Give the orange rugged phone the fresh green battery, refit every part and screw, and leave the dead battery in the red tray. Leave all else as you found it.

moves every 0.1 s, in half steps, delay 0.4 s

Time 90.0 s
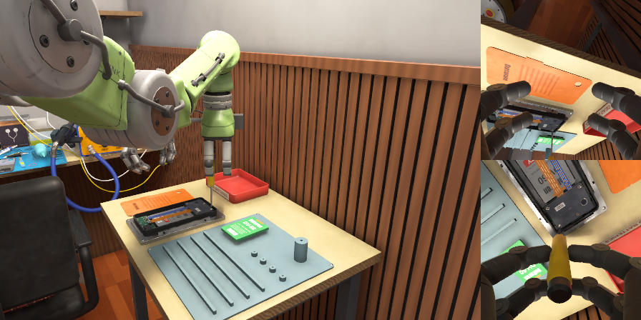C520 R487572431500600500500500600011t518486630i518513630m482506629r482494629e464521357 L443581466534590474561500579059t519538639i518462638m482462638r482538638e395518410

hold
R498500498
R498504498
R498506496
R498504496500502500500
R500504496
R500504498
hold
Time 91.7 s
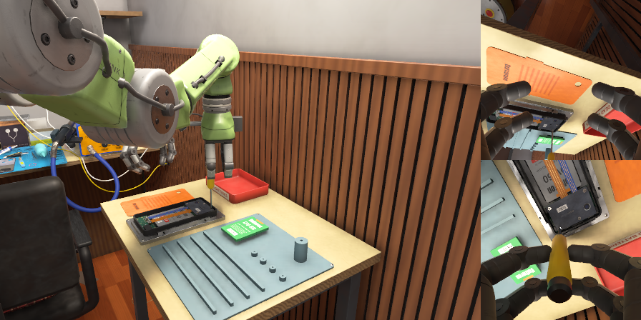C520 R487574432500600500481500598011t518486630i518513630m482506629r482494629e464521358 L443581466534590474561500579059t519538639i518462638m482462638r482538638e395518410

R482500502500382500500
R480500495500382500500
R480500491502382500500
R482500488500382500500
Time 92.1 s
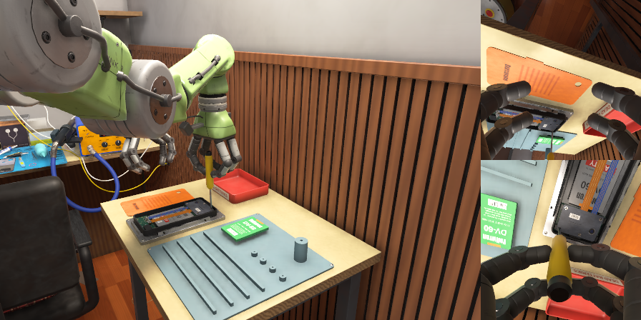C520 R484574434500600500416500554011t518486630i518513630m482506629r482494629e463518360 L443581466534590474561500579059t519538639i518462638m482462638r482538638e395518410

R484500486500382500500
R488500484500384500500
R490500482500384500500
R495500478500382500500
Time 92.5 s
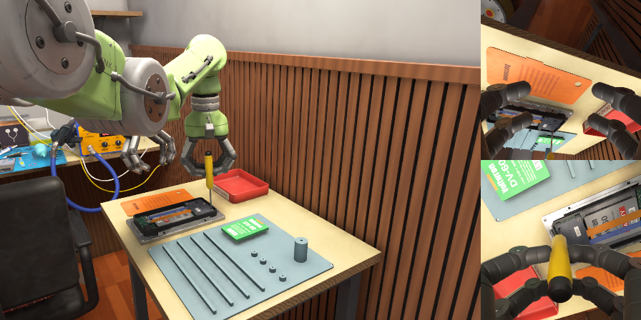C520 R480574435500600500404500471011t518486630i518513630m482506629r482494629e461518359 L443581466534590474561500579059t519538639i518462638m482462638r482538638e395518410

R499500478500382502500
R505500478500382502500
R507500480500382500500
R510500482500382500500
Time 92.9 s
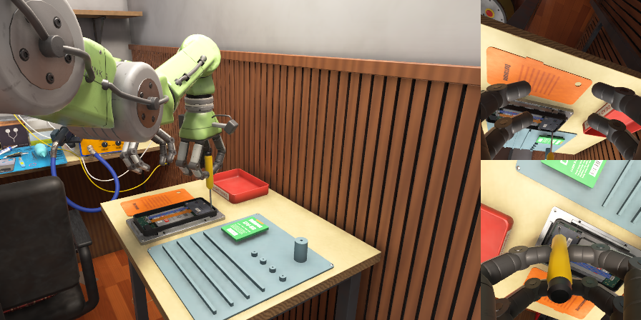C520 R477574432500600500460500408011t518486630i518513630m482506629r482494629e459519357 L443581466534590474561500579059t519538639i518462638m482462638r482538638e395518410

R512500484500384500500
R514500486500382500500
R516500490500386500500
R516500494500404500500
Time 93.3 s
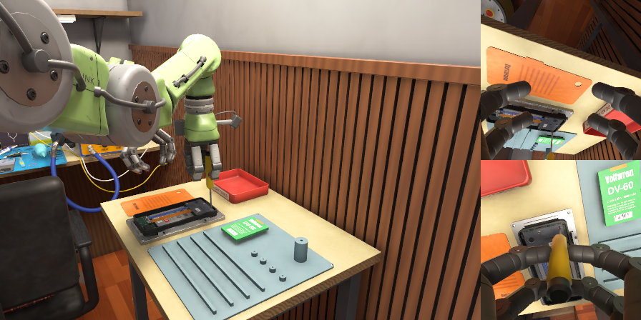C520 R478574428500600500544500410011t518486630i518513630m482506629r482494629e459519353 L443581466534590474561500579059t519538639i518462638m482462638r482538638e395518410

R512500496500430500500
R504498496500470500500
R498494496500502500500
R498492496500512500500
